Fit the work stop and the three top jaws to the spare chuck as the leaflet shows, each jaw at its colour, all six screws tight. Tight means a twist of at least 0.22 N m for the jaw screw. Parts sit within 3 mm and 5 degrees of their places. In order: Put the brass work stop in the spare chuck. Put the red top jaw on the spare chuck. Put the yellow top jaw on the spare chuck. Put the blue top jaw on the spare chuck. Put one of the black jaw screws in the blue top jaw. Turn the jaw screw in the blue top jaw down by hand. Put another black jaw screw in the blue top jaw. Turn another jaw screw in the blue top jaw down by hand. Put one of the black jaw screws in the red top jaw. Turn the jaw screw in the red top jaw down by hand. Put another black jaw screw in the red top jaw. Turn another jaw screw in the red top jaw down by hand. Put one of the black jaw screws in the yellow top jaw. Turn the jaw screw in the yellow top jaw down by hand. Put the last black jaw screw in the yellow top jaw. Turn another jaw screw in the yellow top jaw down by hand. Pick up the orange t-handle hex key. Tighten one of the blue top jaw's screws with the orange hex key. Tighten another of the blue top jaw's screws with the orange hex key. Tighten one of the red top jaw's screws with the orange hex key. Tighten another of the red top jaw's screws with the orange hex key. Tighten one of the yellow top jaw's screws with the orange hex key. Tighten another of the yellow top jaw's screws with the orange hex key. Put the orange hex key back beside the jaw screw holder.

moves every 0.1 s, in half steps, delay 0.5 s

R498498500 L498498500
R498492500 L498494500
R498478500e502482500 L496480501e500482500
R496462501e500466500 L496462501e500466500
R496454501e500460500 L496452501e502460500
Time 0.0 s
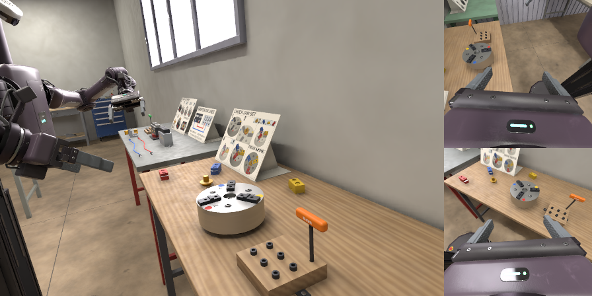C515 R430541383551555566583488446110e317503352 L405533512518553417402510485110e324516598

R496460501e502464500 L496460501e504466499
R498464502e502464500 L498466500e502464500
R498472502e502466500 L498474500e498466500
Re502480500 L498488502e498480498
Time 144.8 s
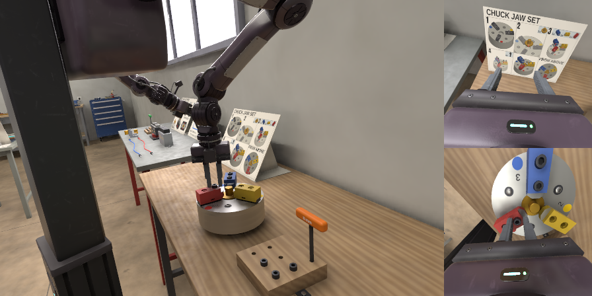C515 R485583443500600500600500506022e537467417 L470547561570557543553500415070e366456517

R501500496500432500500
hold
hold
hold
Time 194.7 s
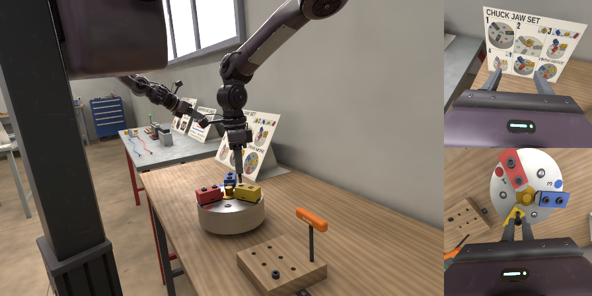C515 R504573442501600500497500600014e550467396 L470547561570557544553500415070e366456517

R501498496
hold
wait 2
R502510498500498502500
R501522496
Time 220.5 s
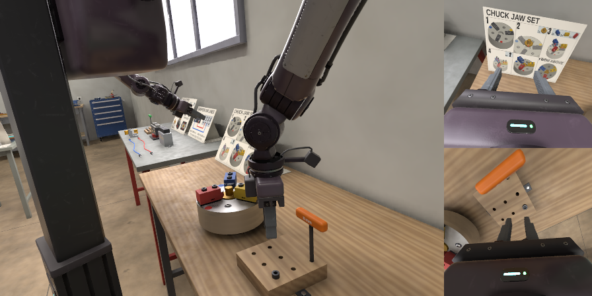C515 R516585375499600500504500400026e538463322 L470547561570557544553500415070e367456517

R497500496
hold
hold
R498510500500500498500
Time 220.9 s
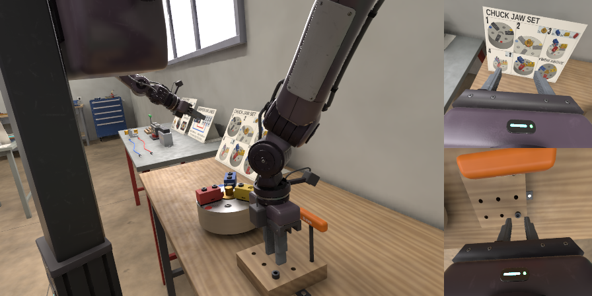C515 R517596371499600500541501409026e540468326 L470547561570557544553500415070e367456517

R498522498
R495528497
R495528497
R498526498
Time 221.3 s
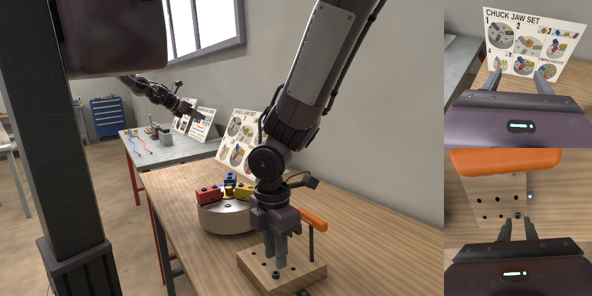C515 R517597371499600501542501409026e540468327 L470547561570557544553500415070e367456517

R500522498
R500512498
hold
hold
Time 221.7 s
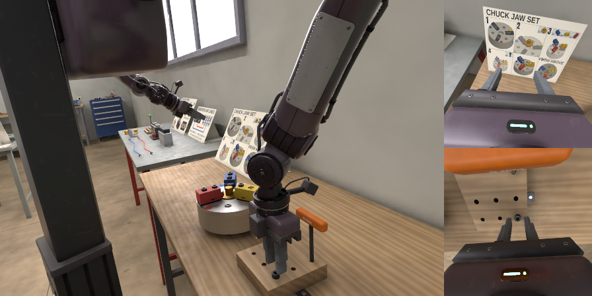C515 R516601371500600500542500409026e541471329 L470547561570557544553500415070e367456517

R500500500500500500473
hold
hold
R498498498
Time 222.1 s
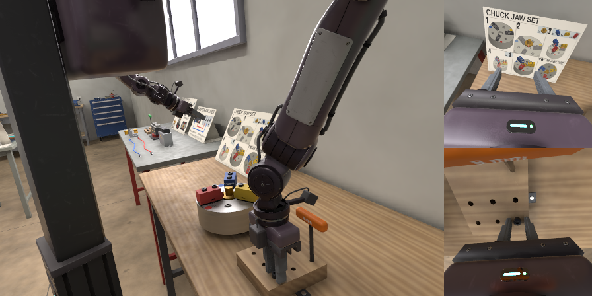C515 R516606371500600500542500409026e542474331 L470547561570557544553500415070e367456517

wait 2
R500500498
hold
R500498498
R500488498
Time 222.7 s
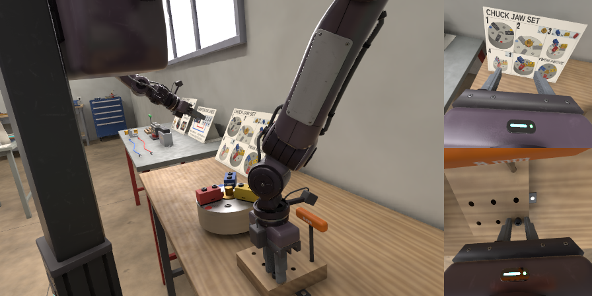C515 R516606371500600500542500409026e542474332 L470547561570557544553500415070e367456517

R500474498
R500460498
R498452498
R498456498
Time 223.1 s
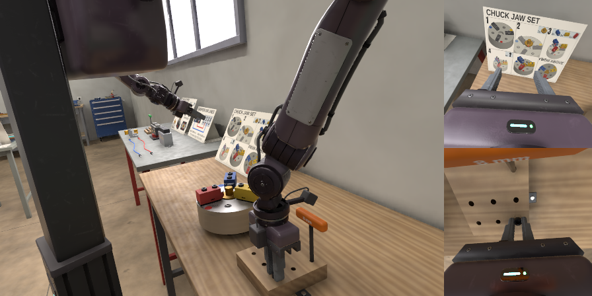C515 R516606371500600500542500409015e542474332 L470547561570557544553500415070e367456517

R498468498
R500482498
hold
hold
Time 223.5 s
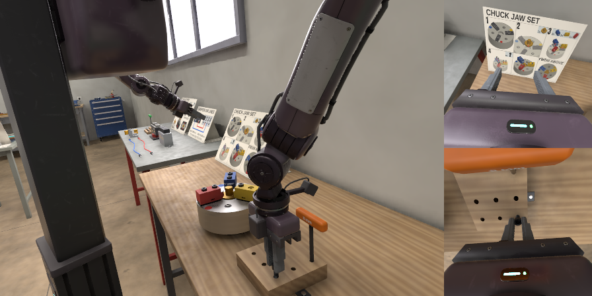C515 R516599371500600500542500409014e541471328 L470547561570557544553500415070e367456517

hold
hold
R498500498
R496500499
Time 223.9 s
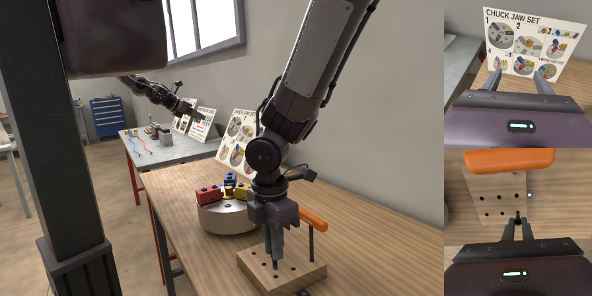C515 R516593371500600500542500409014e539466324 L470547561570557544553500415070e367456517

hold
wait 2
R498486500500488500500
R499470504500472500500
R498452512500454500500
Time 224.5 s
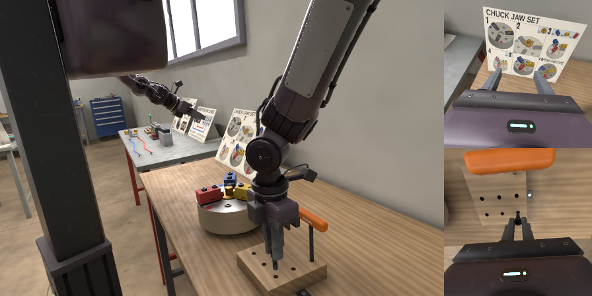C515 R516593371500600500542500409014e539466324 L470547561570557544553500415070e367456517

R497438521498436500500
R497430541500418500500
R494432562500408500500
R493446580498404500500e543522564
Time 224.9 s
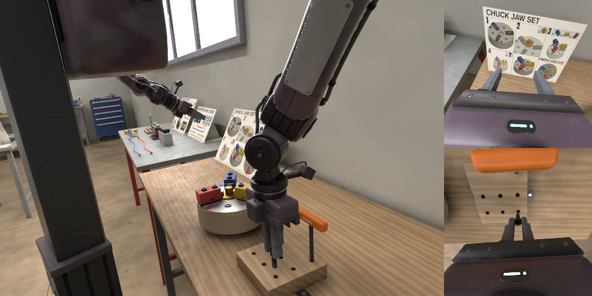C515 R516591371500600500548500412014e539466324 L470547561570557544553500415070e367456517

R493462594498402500500e558530596
R494478600500400500500e554530617
R492488601500400500500e545526624
R490494601500402500500e533522628
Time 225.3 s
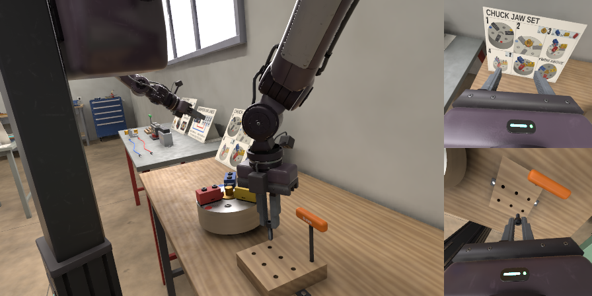C515 R515579377500600500581500441014e538461321 L470547561570557544553500415070e367456517

R490498601500404500500e522516624
R492498601500404500500e512508620
R492498599500404500500e502504613
R492500588500414500500e496498600
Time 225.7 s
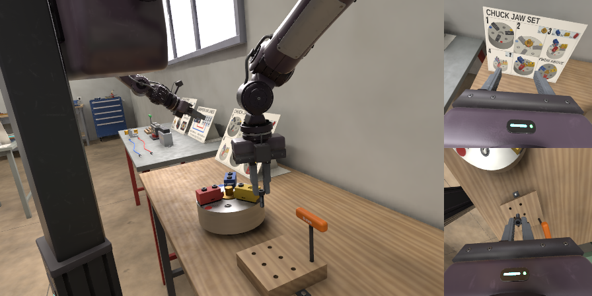C515 R514570399500600500598500522014e548466339 L470547561570557544553500415070e367456517

R494504572502430502500
R497512545502452502500
R499518520502474500500
R499514504
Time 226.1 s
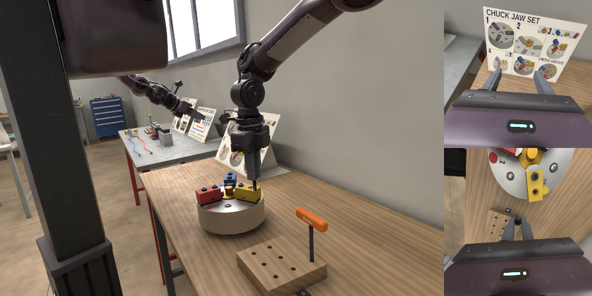C515 R513570422500600499557500582014e554470366 L470547561570557544553500415070e366456517

R500504498500498500500
hold
hold
hold
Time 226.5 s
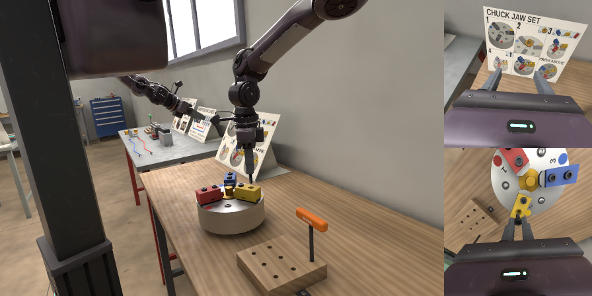C515 R512572436500600500514500599014e553470383 L470547561570557543553500415070e366456517

hold
R501500496
R501498496
hold
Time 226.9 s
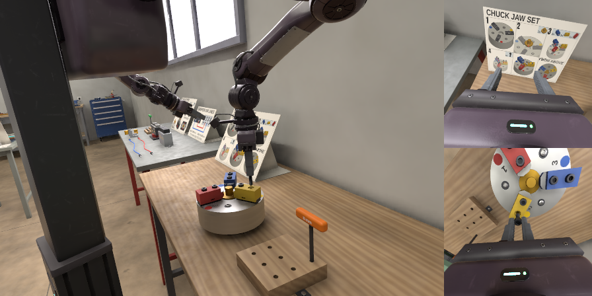C515 R512573437500600500512500599014e552471384 L470547561570557544553500415070e366456517

hold
hold
R499510496
R497522494502498500500
R497530494
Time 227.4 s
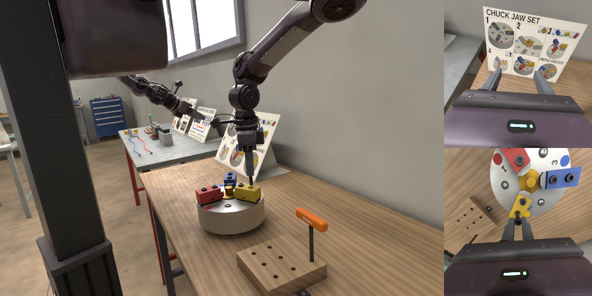C515 R512573437500600499512501599014e552471384 L470547561570557543553500415070e366456517

R499532496
R499532496
R499526496
R499514496
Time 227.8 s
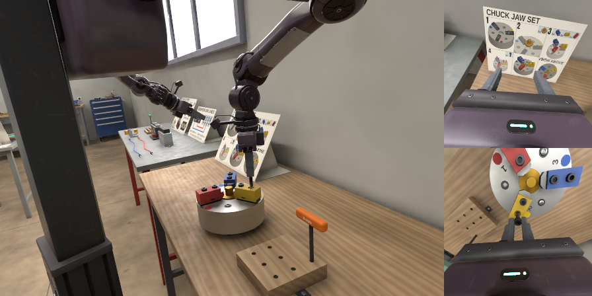C515 R512575436500600500512500599014e552471384 L470547561570557544553500415070e366456517

R499504496
hold
hold
R499502496500550500500
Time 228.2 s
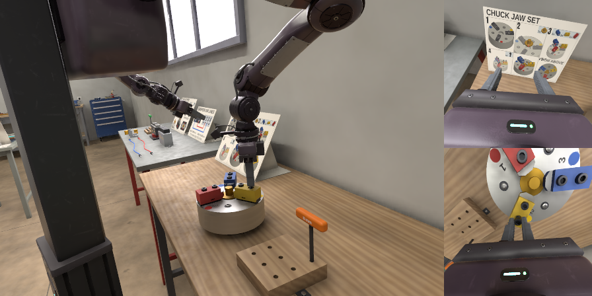C515 R512582436500600500511500599014e551474385 L470547561570557544553500415070e366456517

R499502496500598502500
R499502496500616502500
R499502496500618500500
R499502496500618500500
R499502496500618500500
